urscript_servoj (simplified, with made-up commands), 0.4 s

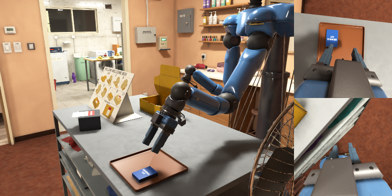R joints 1 -6 134 1 -104 -2, 444 -219 860, 41 0 -91, 1 -100 0, 34. L joints 41 39 77 7 -82 -12, 612 646 925, 50 27 -82, 48 -88 0, 61. Torso joints 596. Base. Camera 589 1420 1316, 4 -96 -26, -100 -4 -3
right: servoj([0.0171, -0.0983, 2.3408, 0.0120, -1.8234, -0.0265])
right: rq_move(163)
left: servoj([0.7207, 0.6816, 1.3447, 0.1273, -1.4281, -0.2044])
left: rq_move(89)
set_torso([0.596])
set_base([0.000, 0.000, 0.0000])

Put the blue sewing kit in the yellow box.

right: servoj([0.0189, -0.0984, 2.3405, 0.0128, -1.8234, -0.0277])
left: servoj([0.7579, 0.7662, 1.1789, 0.0828, -1.3361, -0.1478])
set_base([0.000, 0.000, -0.0002])
